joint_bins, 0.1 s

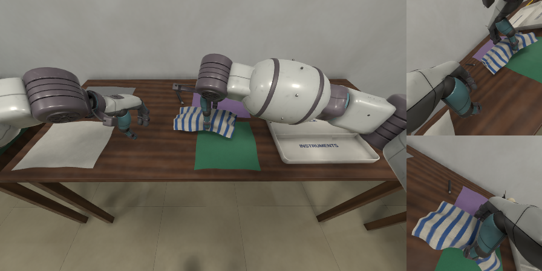R joints 106 34 -78 118 43 -97 86, 703 -23 910, 0 1 -100, 99 -17 0, 80, tips 21 5 153, 30 107 154, 6 106 154. L joints 120 73 -93 136 52 -61 55, 608 225 934, 9 0 -100, -95 31 -8, 40, tips 21 -28 153, 30 -88 155, 6 -88 155. Torso joints 375. Base. Head 0 49. Camera 232 0 1323, 66 0 -75, 0 -100 0

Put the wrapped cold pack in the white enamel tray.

128 128 128 128 128 128 128 141 128 128 128 128 128 128 128 128 128 128 128 128 128 128 128 128 86 128 128 128 128 128 128 128 128 128 128 128 125 128 128 128
